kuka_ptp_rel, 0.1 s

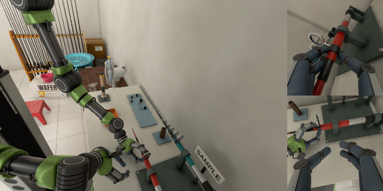R joints 13 -13 116 51 -91 52, 483 -179 176, 61 16 -78, 29 -96 3, 19, tips 0 -18 145, 12 18 147, -12 18 147. L joints -23 7 54 81 -24 -73, 581 -77 78, 79 -60 12, -11 -33 -94, 7, tips 0 12 143, 12 -21 147, -12 -5 143. Torso joints 707. Base. Camera 513 -446 747, 5 79 -61, 100 0 9

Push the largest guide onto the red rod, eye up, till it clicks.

R: PTP_REL {A1 -0.06, A2 -0.05, A3 0.08, A4 -0.03, A5 0.04, A6 0.03}
R: GRIP(18.4)
L: PTP_REL {A1 0.29, A2 -0.40, A3 0.58, A4 -0.33, A5 -0.29, A6 0.22}
L: GRIP(0.0)
